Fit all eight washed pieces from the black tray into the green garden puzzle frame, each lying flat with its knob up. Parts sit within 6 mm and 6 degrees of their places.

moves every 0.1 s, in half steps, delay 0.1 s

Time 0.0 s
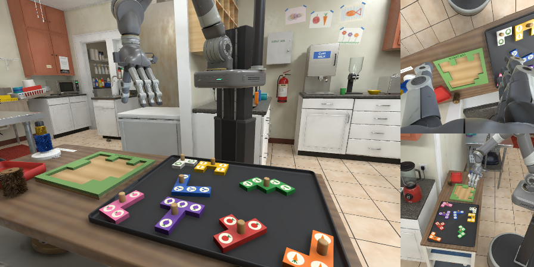C515 R442511434500600500573500432152t500408676i530590678m500590678r470590678e489376491

hold
B501500504
B505500515
B510500530
B514501544
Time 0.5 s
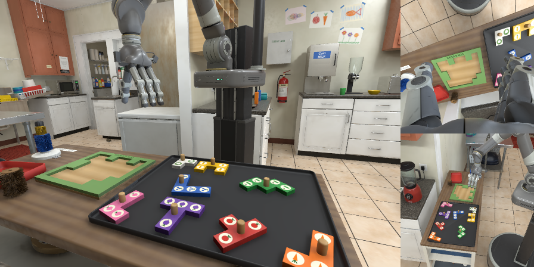C515 R445511429500600500576500435152t500408676i530590678m500590678r470590678e489376487

R503500496 B518501555
B521501562
R500500498 B522501567
B523502571
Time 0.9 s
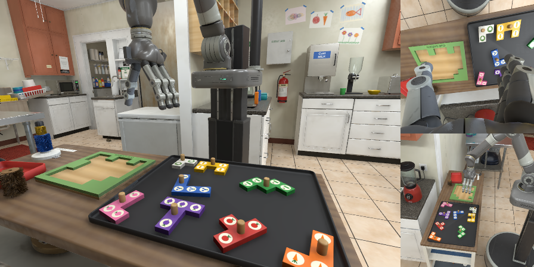C515 R462511407500600500587500451152t500408676i530590678m500590678r470590678e494376473

R502500500 B522502570
B521501563
B519501555
B516501547
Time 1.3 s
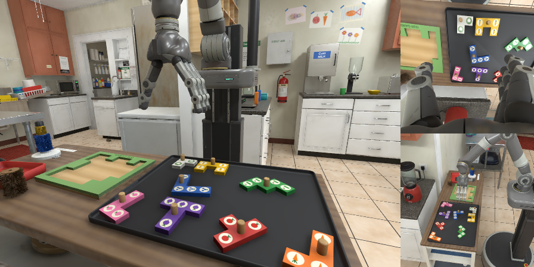C515 R483511388500600500595500469152t500408676i530590678m500590678r470590678e502376459

B511501536
R498500502 B506500521
hold
R495498503
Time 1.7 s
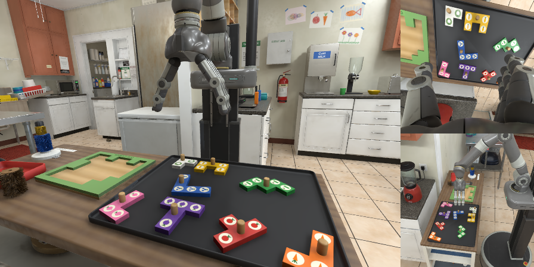C515 R492511383500600500597500476152t500408676i530590678m500590678r470590678e505376454

hold
hold
hold
hold
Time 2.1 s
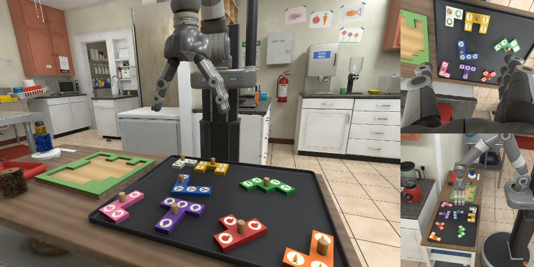C515 R491511383500600500597500476152t500408676i530590678m500590678r470590678e505376455

hold
Ri500504499r500504499
Ri500514494r500514494
Ri500522488r500522488
Ri500520488r500521487
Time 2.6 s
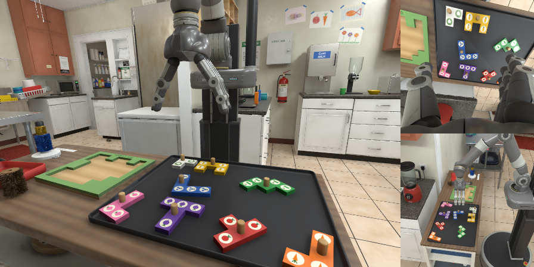C515 R491511383500600500597500476152t500408676i530599675m500590678r470599675e505376455

Ri500516489r500516489
Ri500514489r500515489
Ri500511491
Ri500507494
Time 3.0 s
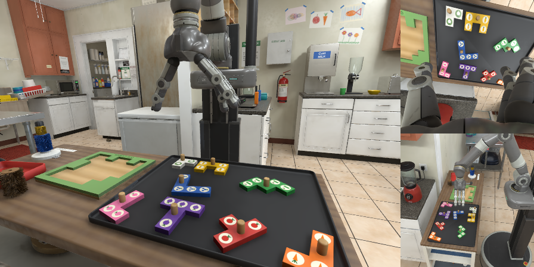C515 R491511383500600500597500476152t500407676i530620661m500590678r470621660e505376455

Rt500502500m500499500
Rt500510500m500490500
Rt500512500m500488500
R502500498t500511499m500489499
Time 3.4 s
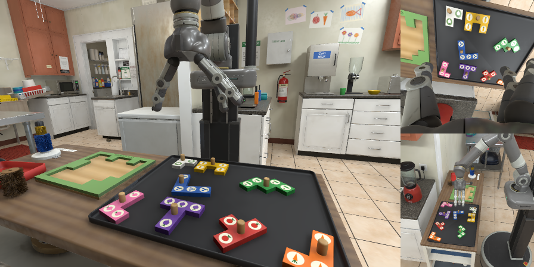C515 R491511383500600500597500476147t500413677i530625657m500584679r470624657e505376455

R503500494500502500500t500509499m500490499
R506500491500504500500t500507500m500489500
R510500490500504500500t500507500m500488500
R515500487500506500500t500507500m500488500
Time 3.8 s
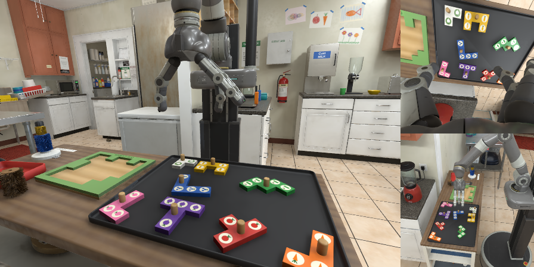C515 R492511381500600500597500474122t500424676i530625657m500570678r470624657e506376454

R518500481500508500500t500507500m500488500
R521500474500512500500t500507500m500488500
R524500470500514498500t500508499m500488500
R529502465498514498500t500509500m500488500
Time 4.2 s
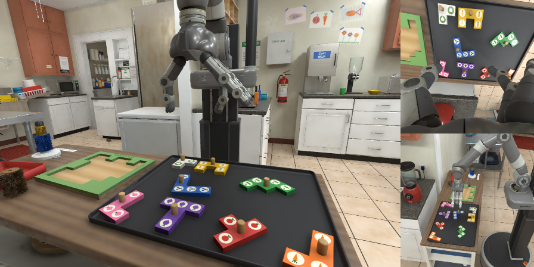C515 R497511377500600500594500466100t500432676i530625657m500555678r470624657e507378450

R533504464498516500500t500509500m500488500
R536504460500516500500t500510500m500488500
R536508458500518498500t500510500m500488500
R537512456498518498500t500510500m500488500
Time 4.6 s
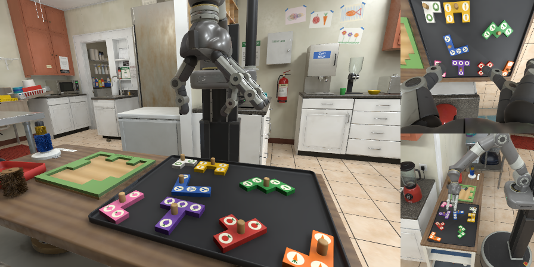C515 R504512368501600500589499455076t500442676i530625657m500541678r470624657e511382444

R537516456498518500500t500509500m500488500
R539520456498518500500t500511500m500495500
R539526456498518500500t500512500m500495500
R537530456498518500500t500512500m500497500
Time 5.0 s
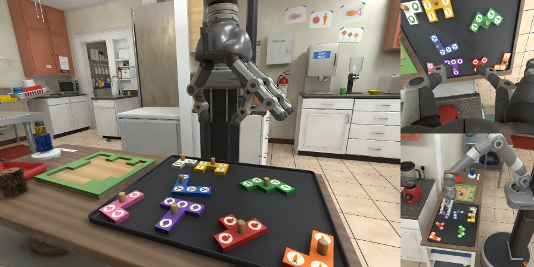C515 R513516358501600499582499442053t500453676i530625657m500530678r470624657e515388436

R537532456498518500500t500512500
R539536456498518498500t500512500
R536540458498518498500t500504499i500499501m500493498r500499500
R536544458498518500500t500502500i500500501m500499500r500500499
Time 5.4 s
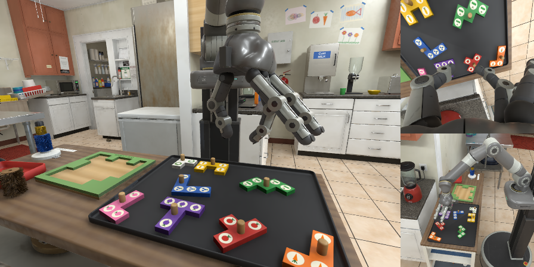C515 R521524348502600499572498431037t500466676i530625657m500527678r470624657e520397427

R537544456496518499500t500504499m500497499r500501499
R539544456496518499500t500512497i500495504m500487496r500497503
R539544456498518500500t500504500i500499500m500502501r500501500
R537544456498518500500i500503497
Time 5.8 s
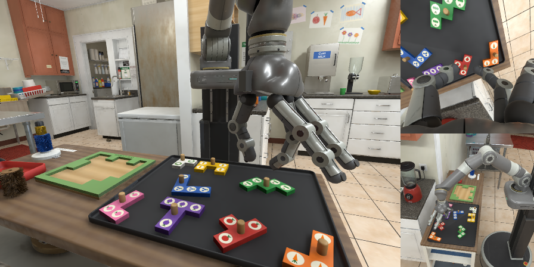C515 R530534339502600498562497421022t500473675i530620661m500518676r470623658e526409419

R536544458498518500500i500505496
R534540460496516499500
R534536462496516499500i500504496m500502500
R529532465498516500500i500502498
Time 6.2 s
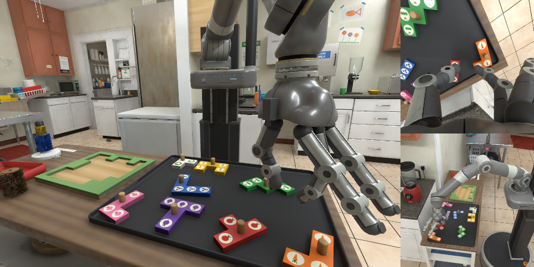C515 R538543329502600497550496414031t500472676i530623659m500526678r470625657e531421413

R528530469498514500500
R524526472498512500500
R521520477498508498500
R516516483498506498500
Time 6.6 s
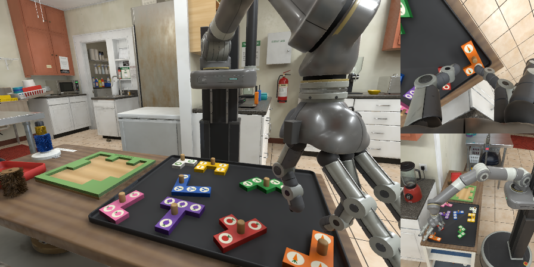C515 R544550322501600496541496409032t500472676i530624657m500527678r470625657e534432410

R510512488498506500500
R508508491
R505504495498502500500
R500504498
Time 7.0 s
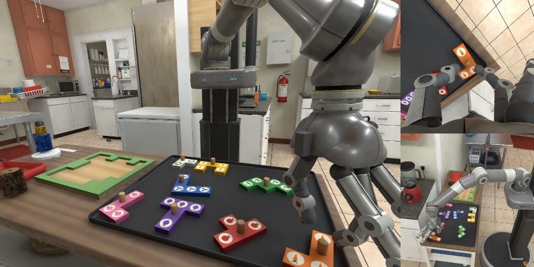C515 R546552320502600496538495408032t500472676i530624657m500527678r470625657e535435409

hold
R500500498500500500500
hold
hold
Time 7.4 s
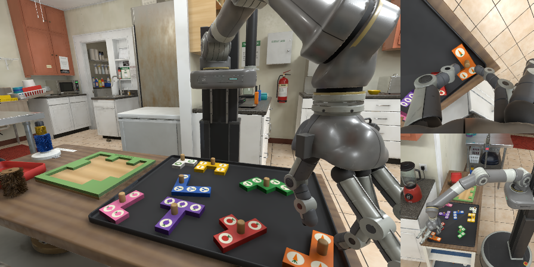C515 R547553320502600495537495407032t500472676i530624657m500527678r470625657e536436409

R498508500t500501500m500498500
R498518500t500505500m500495500
R498526500
R498526500t500505500m500495500
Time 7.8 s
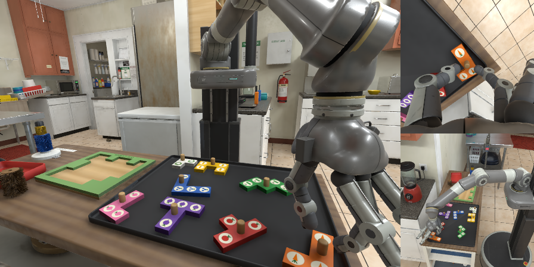C515 R546555319502600495537495407027t500474676i530624657m500524678r470625657e535439408

R500518500t500505500m500495500
R500508500t500505500m500495500
Rt500505500m500495500
Rt500505500m500495500
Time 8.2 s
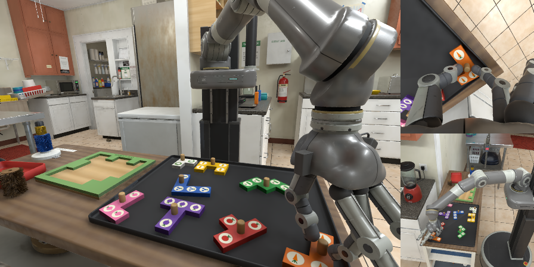C515 R546559319502600495538495407015t500479676i530624657m500518678r470625657e535441408

Rt500505500m500495500
R500498500t500503499m500494498
R498492500t500509496i500495505m500484493r500496503
R495480503t500516493i500493506m500474487r500493506
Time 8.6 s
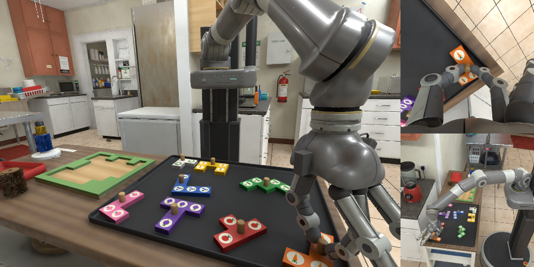C515 R546558319502600495537495407010t500482676i530624658m500515678r470624658e535440408

R485458513t500518492i500493506m500472486r500492506
R470440527t500518492i500492506m500472486r500492506
R446446547500498500500i500492506r500492506
R425462565502496500500i500492506r500492505e470412531
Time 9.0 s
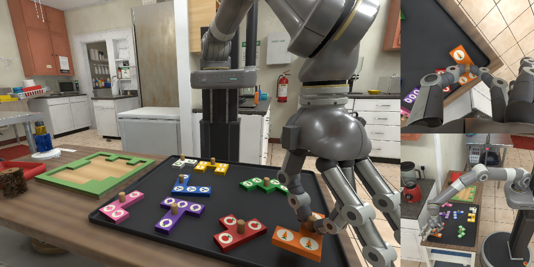C515 R539548325502600495538494408008t500483675i530614666m500515678r470614665e532425412

R408480578502496500500i500492505m500472486r500492505
R400492585502496500500i500492505r500492505
R400500589502496500500r500492505
R398500588502496500500i500494503r500492505
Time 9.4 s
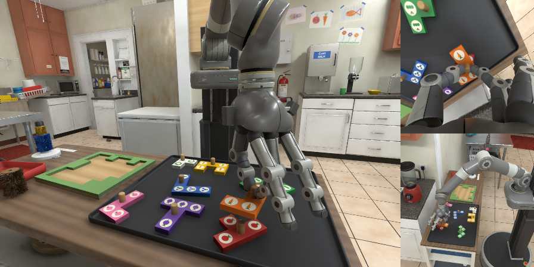C515 R518545344502600495541495409008t500483675i530605672m500515678r470604672e521408419

R400500587502496500500r500492504
R398500587i500495502
R398500588502496500500i500495502
R400500589i500495502r500497501
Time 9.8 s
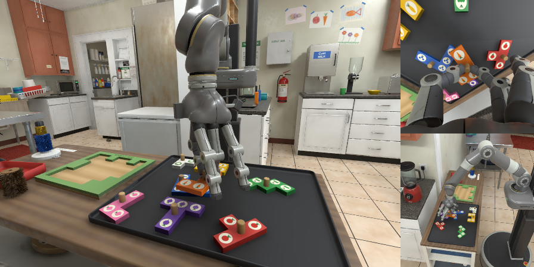C515 R495545363502600495544495410008t500483675i530599674m500515678r470597676e506399427

R400500589502496500500
R398500588500496500500
R398498587500496500500
R398500588502496500500
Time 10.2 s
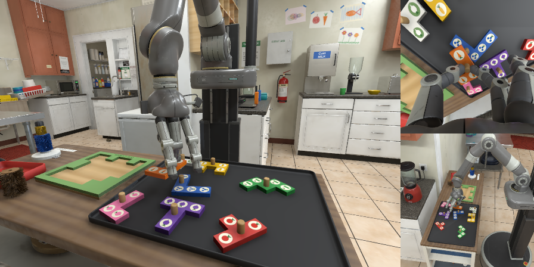C515 R472545383502600495547494412008t500483675i530596676m500515678r470594676e490393436

R400500587502496500500
R402500585502496500500
R405500580e445496543
R419508570502498500500e451502535
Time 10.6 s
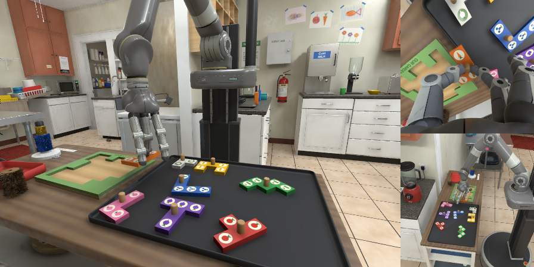C515 R450545402502600495550495413008t500483675i530596676m500515678r470594676e476391447

R441524552e456514518
R461538533500498500500e463524501
R479536514
R493526505
